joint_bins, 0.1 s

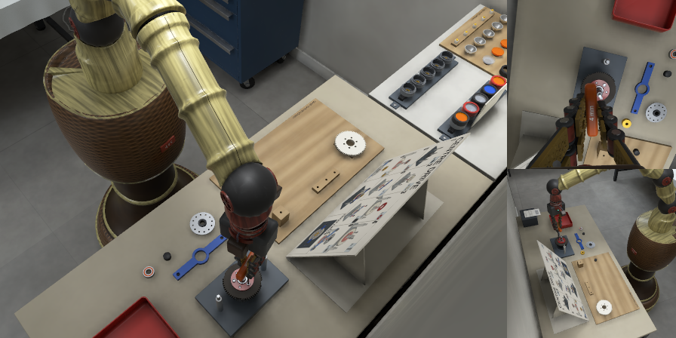R joints 19 30 21 66 0 63 63, 696 -233 198, 0 0 -100, -99 -13 0, 14. Torso joints 245. Base. Camera 908 -507 1039, -34 45 -83, 79 61 1

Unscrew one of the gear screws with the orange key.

128 127 128 128 128 129 128 0 128 128 128 128
